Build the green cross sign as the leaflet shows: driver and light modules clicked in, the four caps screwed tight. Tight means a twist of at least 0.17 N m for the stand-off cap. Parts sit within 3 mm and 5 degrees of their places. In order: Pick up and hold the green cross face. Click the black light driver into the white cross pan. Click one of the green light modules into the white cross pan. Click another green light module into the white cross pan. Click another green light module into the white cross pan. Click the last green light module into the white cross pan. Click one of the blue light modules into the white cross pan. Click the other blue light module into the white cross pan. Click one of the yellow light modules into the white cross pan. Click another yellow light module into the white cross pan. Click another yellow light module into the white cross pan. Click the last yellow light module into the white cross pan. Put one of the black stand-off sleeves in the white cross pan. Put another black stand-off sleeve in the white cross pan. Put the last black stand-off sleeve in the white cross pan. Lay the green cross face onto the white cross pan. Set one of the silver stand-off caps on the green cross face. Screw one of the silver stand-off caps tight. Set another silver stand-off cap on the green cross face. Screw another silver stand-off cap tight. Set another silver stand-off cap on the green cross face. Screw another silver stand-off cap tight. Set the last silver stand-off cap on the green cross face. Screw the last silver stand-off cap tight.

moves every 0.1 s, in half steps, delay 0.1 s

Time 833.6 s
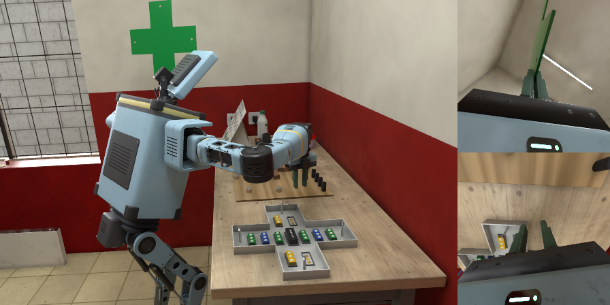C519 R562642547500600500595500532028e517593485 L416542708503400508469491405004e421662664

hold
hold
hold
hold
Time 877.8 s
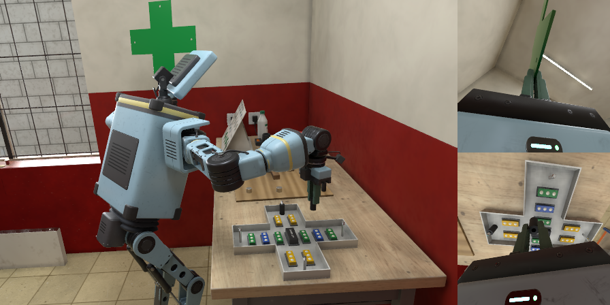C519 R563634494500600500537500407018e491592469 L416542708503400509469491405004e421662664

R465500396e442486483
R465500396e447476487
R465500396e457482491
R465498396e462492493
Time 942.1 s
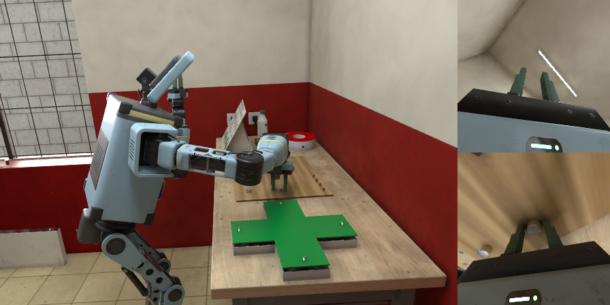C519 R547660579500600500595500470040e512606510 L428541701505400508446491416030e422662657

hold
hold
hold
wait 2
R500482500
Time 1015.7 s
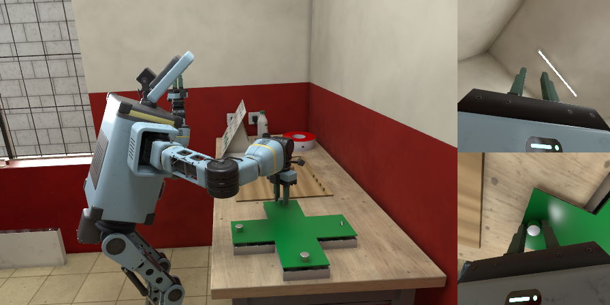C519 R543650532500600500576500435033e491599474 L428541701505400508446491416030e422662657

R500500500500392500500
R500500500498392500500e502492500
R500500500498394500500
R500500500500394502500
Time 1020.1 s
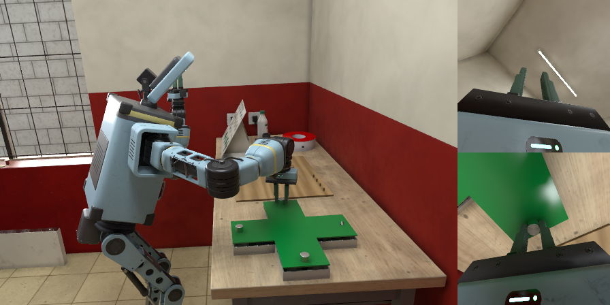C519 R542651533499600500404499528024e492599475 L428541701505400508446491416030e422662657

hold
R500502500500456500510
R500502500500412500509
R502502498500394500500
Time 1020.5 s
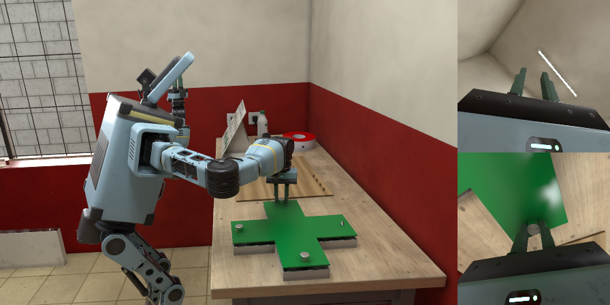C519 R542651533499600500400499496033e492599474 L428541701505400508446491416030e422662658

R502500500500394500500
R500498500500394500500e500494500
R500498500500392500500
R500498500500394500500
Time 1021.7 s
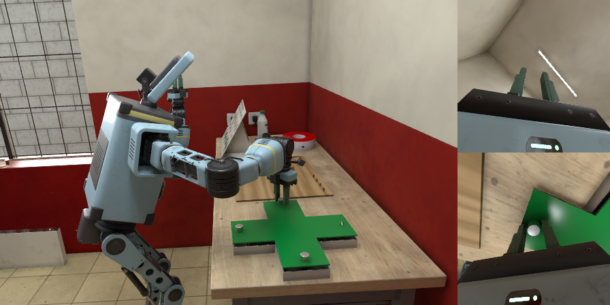C519 R543651533500600500576500435033e492599474 L428541701505400508446491416030e422662657

R500500500500394500500
R500498500500392500500
R500500500500392500500e500496500
R500500500500394502500
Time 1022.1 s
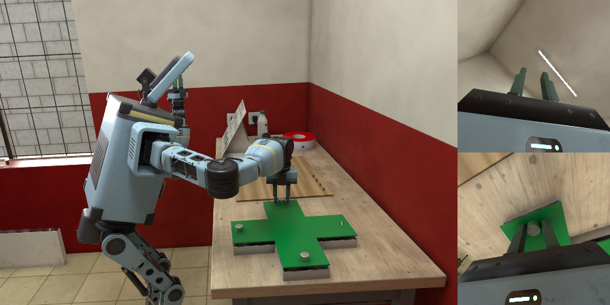C519 R543651532501600500600499509033e491599474 L428541701505400508446491416030e422662657

R500500500500394502500
R500502500500394500500
R500500500500392500500
R500498500500392500500
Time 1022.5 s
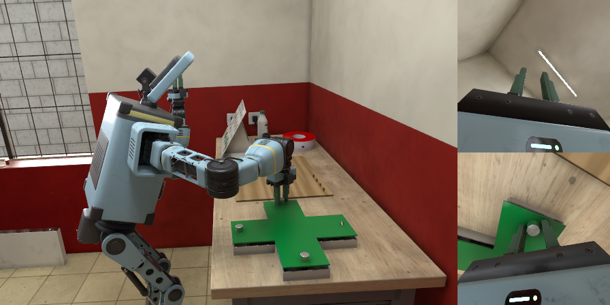C519 R543651532500600500563500577033e491599474 L428541701505400508446491416030e422662657

R500500500500394500500e502492500
R500502500498394500500
R500498500500394500500
R500498500500394502500
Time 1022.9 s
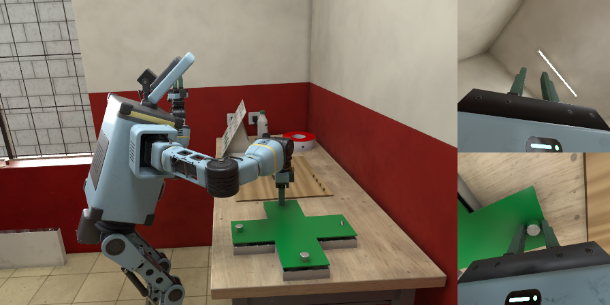C519 R543651533500600500489500599033e491598474 L428541701505400508446491416030e422663658

R500502500500408502467
R500502500500482500500
R500500500500562500500
R500500500500598500500
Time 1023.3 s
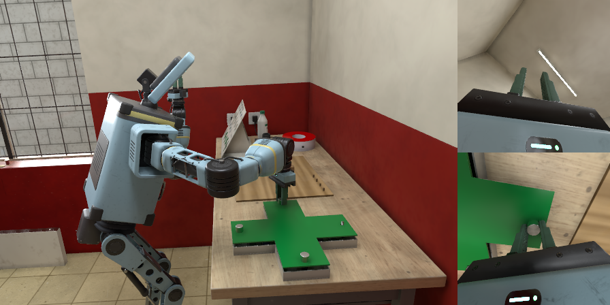C519 R543651532500600500474499596024e492599474 L428541701505400508446491416030e422663658

R500500500500606498500
R500500500500608498500
R500500500500606500500e500494500
R500500502500606500500
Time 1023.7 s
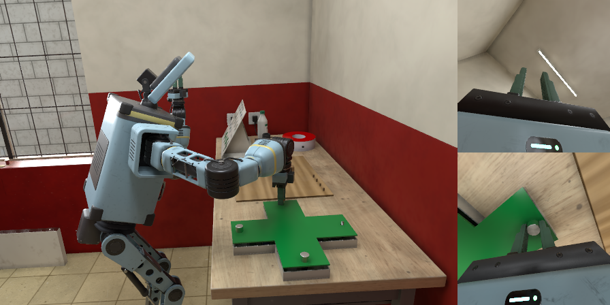C519 R543651532500600500550500587024e491599474 L428541701505400508446491416030e422663658

R500500502500608500500
R500500502500608498500
R500500502500606498500
R500500502500606498500
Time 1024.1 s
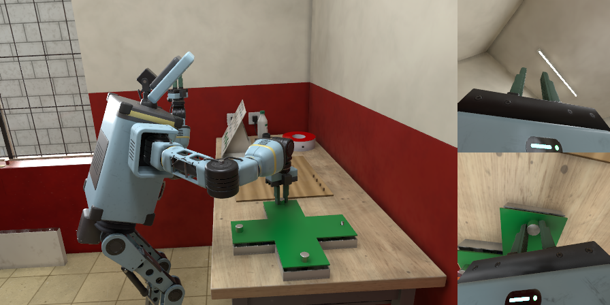C519 R543651532500600500597500524024e491599474 L428541701505400508446491416030e422662657

R502500502500606498500
R502500502500606498500
R502500502500608498500e500496500
R502500502500608498500
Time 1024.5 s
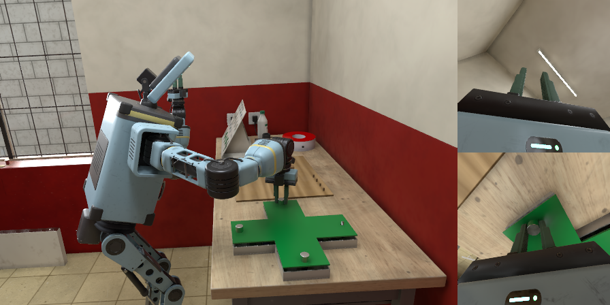C519 R542651532499600500585500448024e492599474 L428541700505400508446491416030e422662657

R502500502500606498500
R504500502500606498500
R504500502498606498500
R504500500498606498500
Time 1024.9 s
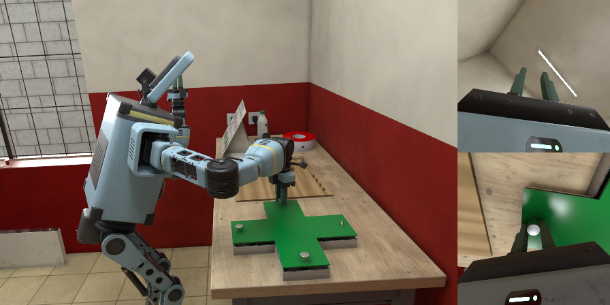C519 R542651532499600500522500403024e492599474 L428541701505400508446491416030e422662657

R502500500498608498500e500496500
R502500500498608498500
R502500500498606498500
R502500500498606498500
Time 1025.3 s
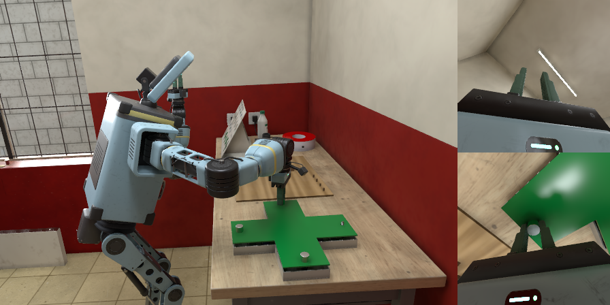C519 R542651533499600500446500416024e492599474 L428541701505400508446491416030e422662657

R502500500498608498500
R502500500500608500500
R502500498500606500500
R502500498500606500500e500492498
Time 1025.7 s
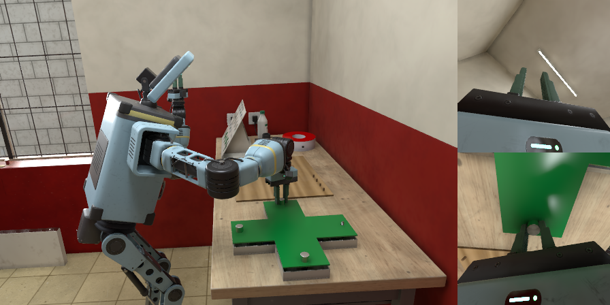C519 R542651533499600500402500480024e492600475 L428541701505400508446491416030e422662657

R502500498500600498500
R500500498500564498500
hold
hold
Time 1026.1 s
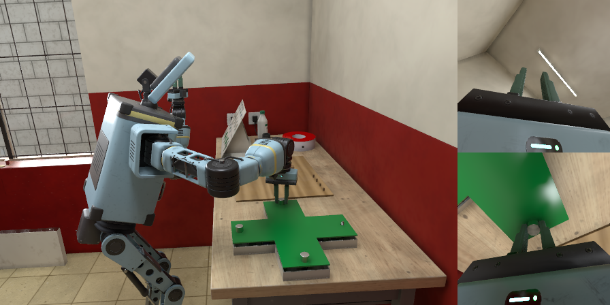C519 R543651533500600500404500528024e492599474 L428541701505400508446491416030e422663658

R500500500500500500500
hold
R500500498500492500510
R500500498500456500509
R500498498500418500500
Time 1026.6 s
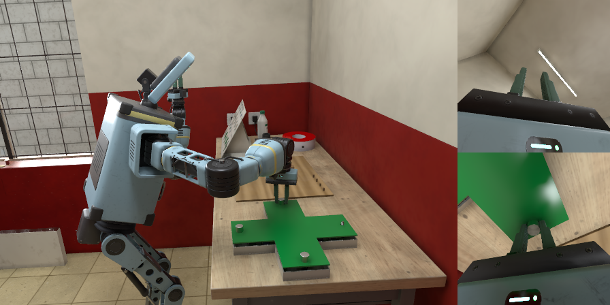C519 R543651532500600500401500515033e492599474 L428541701505400508446491416030e422663658

R500498500500400500500
R500500502500396500500
R500502500500396500500
R500500500500396500500
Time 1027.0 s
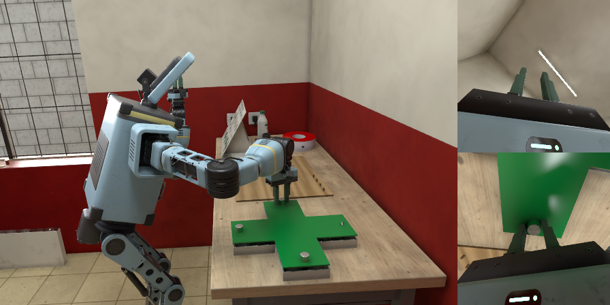C519 R543651532500600500418500442033e492599474 L428541701505400508446491416030e422663658

R500500500498396500500
R500500500498394500500
R500500500500394502500e500494500
R500500500500396502500
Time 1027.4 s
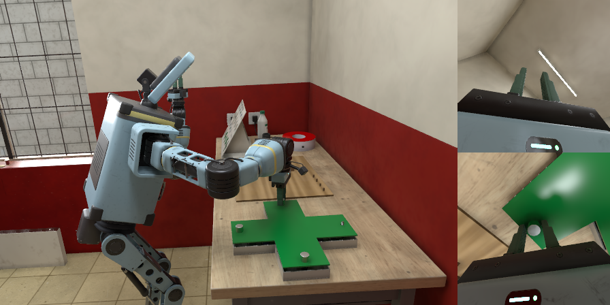C519 R543651532500600500483500401033e492599474 L428541701505400508446491416030e422663658

R500500500500396500500
R500502500500396500500
R500500500500396500500
R500500500500396500500
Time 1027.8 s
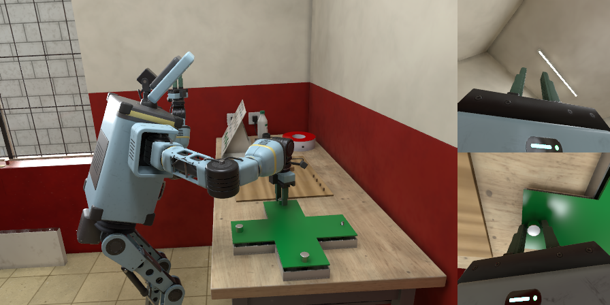C519 R543651532500600500557500418033e492599474 L428541701505400508446491416030e422662657

R500500500500396500500
R500500500500396502500
R500500500500396502500e500496500
R500500500500396500500
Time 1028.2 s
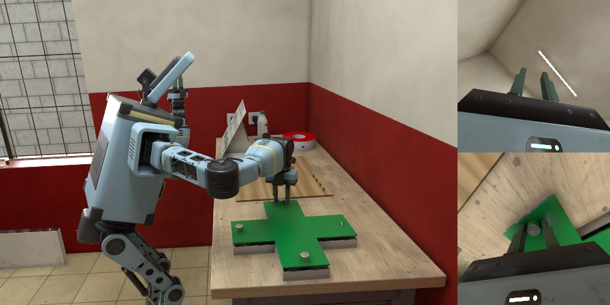C519 R543651532500600500598500482033e492599474 L428541701505400508446491416030e422662657

R500498500500396500500
R500500500500396500500
R500500500500396500500
R500500500500396500500
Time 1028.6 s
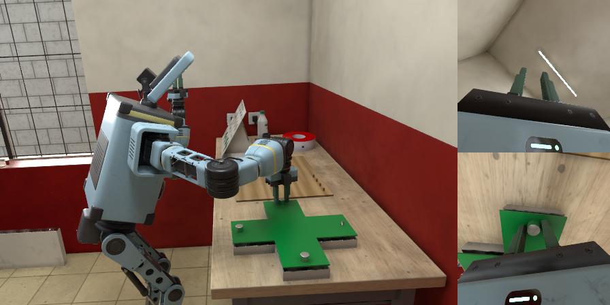C519 R543651532500600500583499556033e491599474 L428541701505400508446491416030e422662657

R500500500500396502500e502492500
R500500500500410502467
R500500500500480500500
R500500500500558498500
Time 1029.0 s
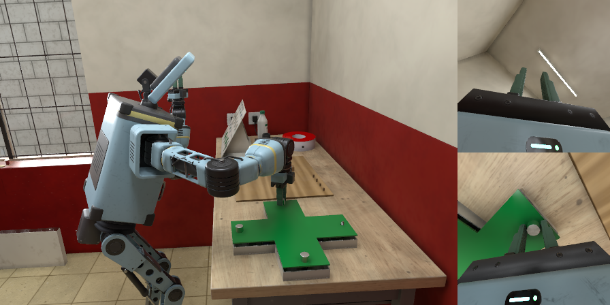C519 R543651532500600500544500590024e491598474 L428541701505400508446491416030e422663658

R500500500500596498500
R500502500500602500500
R500502500500602500500
R500502500500602498500
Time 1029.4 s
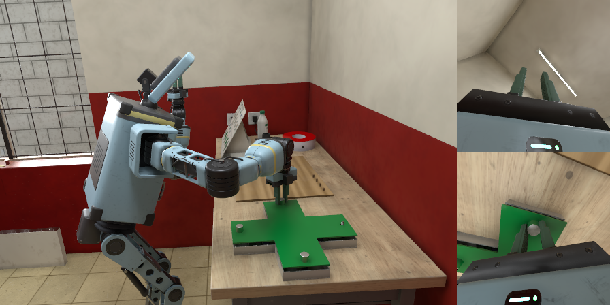C519 R543651532500600500593500537023e492599474 L428541701505400508446491416030e422663658

R500502500500602498500
R500502500500602498500
R502502500500602498500
R502502500500602498500e500494500
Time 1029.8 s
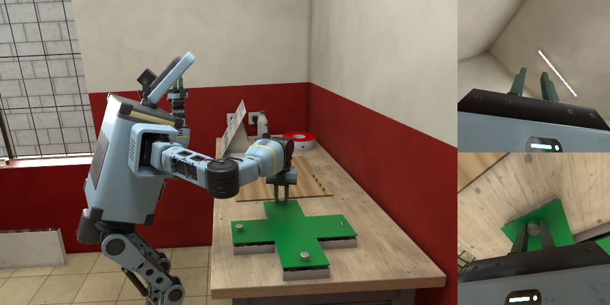C519 R543651532500600500593500463023e492599474 L428541701505400508446491416030e422663658

R502502500500602498500
R502502500500602498500
R502502500500602498500
R502502500498602498500
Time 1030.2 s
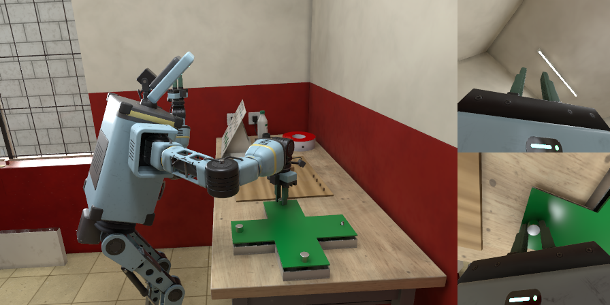C519 R542651532499600500541500409023e492599474 L428541701505400508446491416030e422662657

R502502500498602498500
R502502500500602498500
R502500500500602498500
R500500500500602500500
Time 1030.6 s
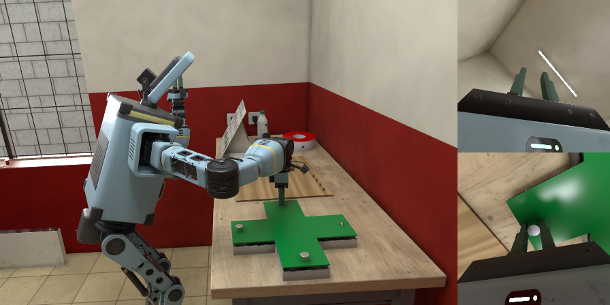C519 R543651532500600500468500405024e492599474 L428541701505400508446491416030e422662657

R500500500500604500500e500496500
R500500500500598500500
R500500500500562500500
R500500502500524500500
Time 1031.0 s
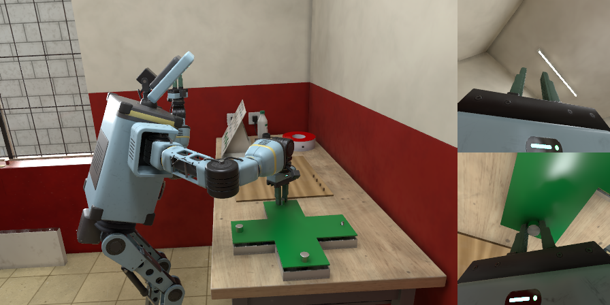C519 R543651532500600500419500442024e492599474 L428541701505400508446491416030e422662657

hold
hold
R500500500500502500510
R500500500500502500508
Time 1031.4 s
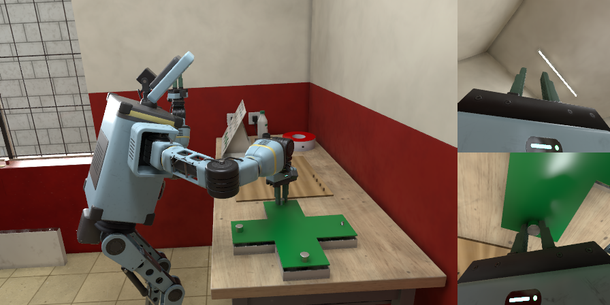C519 R543651532500600500417500444033e492599474 L428541701505400508446491416030e422662657

hold
hold
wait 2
R500484500
R500466500
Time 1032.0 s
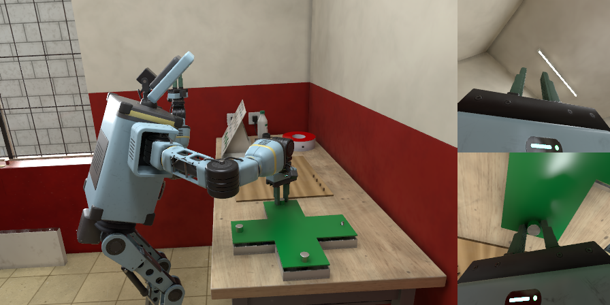C519 R543651532500600500417500444031e492599474 L428541701505400508446491416030e422662657

R500456500
R500458500
R500474500
hold
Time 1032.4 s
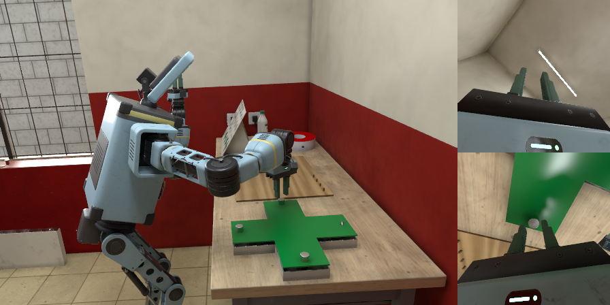C519 R543642532500600500417500444031e492597475 L428541701505400508446491416030e422662657

hold
hold
B502500504
B507499515
B513499530
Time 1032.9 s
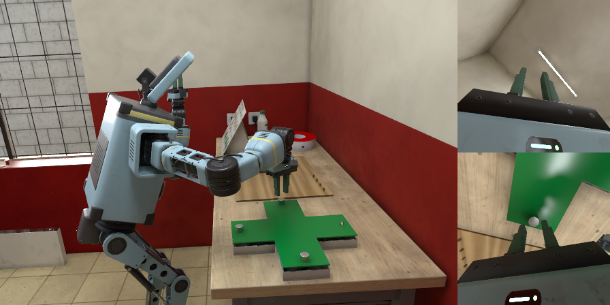C519 R543642534500600500418500443031e495597477 L427541701505400508447491416030e422662658

B520499545
B526500556
B531500565
B533500570
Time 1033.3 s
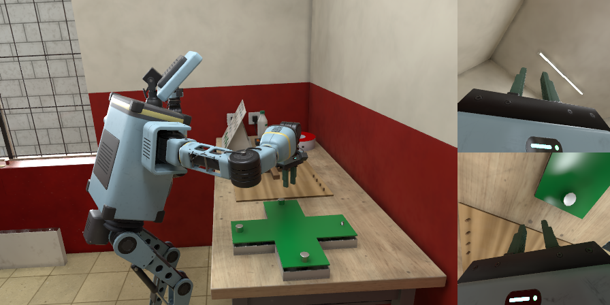C519 R557642560500600500427500432031e520597500 L419541709504400508460491409030e418662667

B532500570
B530500566
B527500559
B522500549
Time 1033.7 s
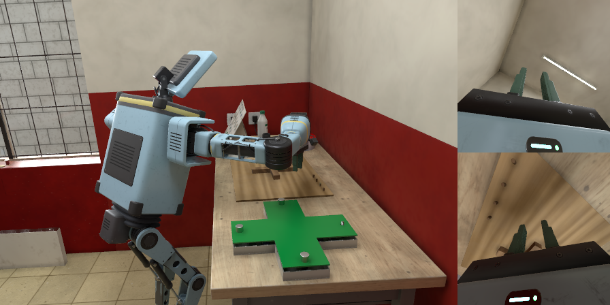C519 R570642602500600500442500418031e546597534 L404541719502400509479491403030e413662677

B516500536
B509500520
hold
hold
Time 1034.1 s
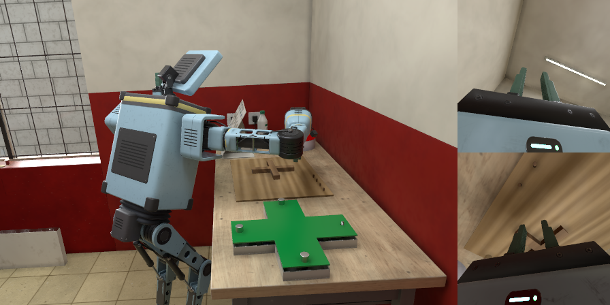C519 R573642622500600499450499413031e553597547 L397541723501400509489491401030e410662681

hold
hold
hold
hold
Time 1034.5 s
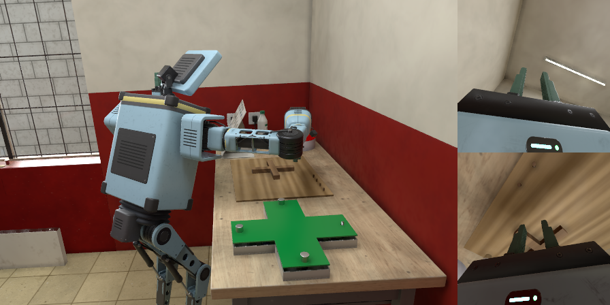C519 R573642620500600500450500414031e552597547 L397541723501400509488491401030e410662681

hold
R500500516500498500500
R499500537500496500503
R500500563500494500500
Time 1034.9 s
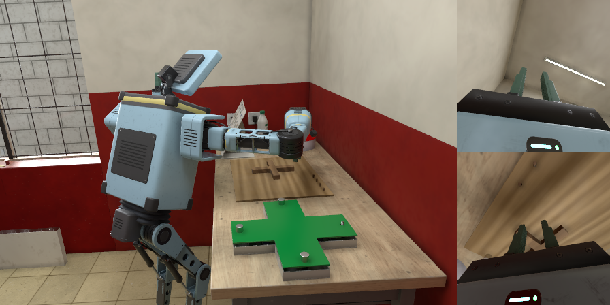C519 R573642623500600500451500413031e554598550 L397541722501400509488491401030e410662681

R498500581500492500503
R498500597500490500500
R497500606500490500500
R498500608500490500500
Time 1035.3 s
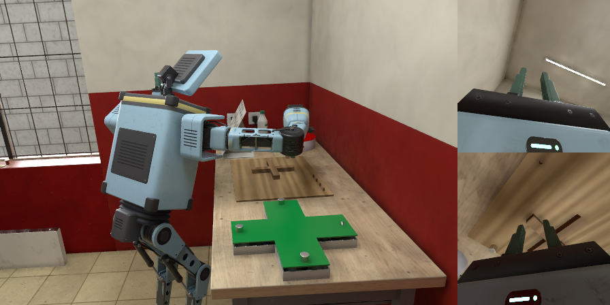C519 R572642641500600500456500410037e557600570 L397541723501400509488491401030e410662681

R498500608501488498500
R497500610501488498500
R496502607500490500500
R497508601500490500500
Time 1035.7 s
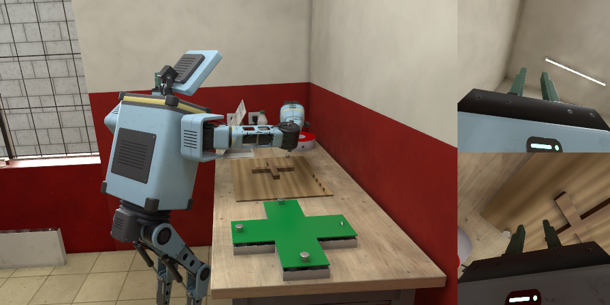C519 R572642665500600499464499407037e554600594 L397541723501400509488491401030e410662681

R499516591501490498500
R498526569501492498500
R500532547
R502534524503498499500
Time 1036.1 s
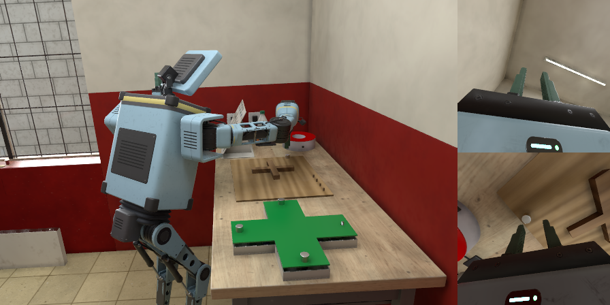C519 R571646682500600499470499405037e548601610 L397541723501400509488491401030e410662681

R501530510
R502520501
R500508500500500500500
hold
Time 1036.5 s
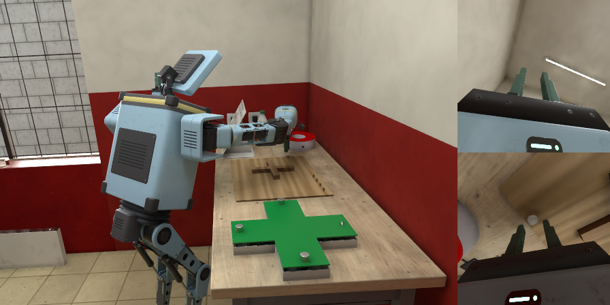C519 R571651685500600500470500404037e548603611 L397541723501400509488491401030e410662681

hold
hold
R503506499
R504516500
R504530500
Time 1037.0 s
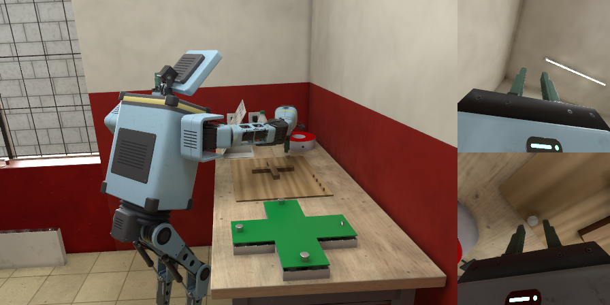C519 R571653685500600500470500404037e548603611 L397541723501400509488491401030e410662681

R504536500
R503534499
R500526500
hold
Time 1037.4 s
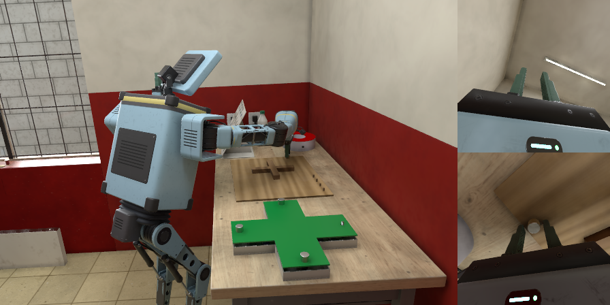C519 R572660685500600500470500405037e547606611 L397541723501400509488491401030e410662681

R499504502
hold
R500500500500500500463
hold
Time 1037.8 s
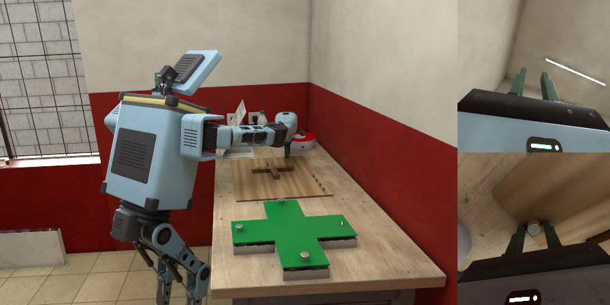C519 R572660685500600500470500404035e547607612 L397541723501400509488491401030e410662681

hold
hold
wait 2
R500484500
R500462500
